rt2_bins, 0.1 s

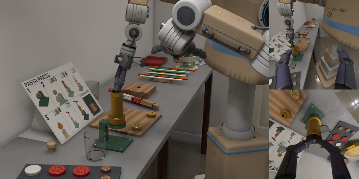R 453 -177 1146, 29 1 -96, -3 100 0, 7, tips 0 -11 146, 0 12 146. L 321 173 1359, -33 -87 -38, -93 37 -6, 126, tips 0 75 146, 0 -74 147. Base. Camera 662 1151 1583, -20 -93 -31, -98 21 0

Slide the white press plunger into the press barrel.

0 128 128 128 128 128 128 255 128 122 131 128 136 132 128 128 128 128 128 128 0 128 128 128 128 128 128 128 128 128
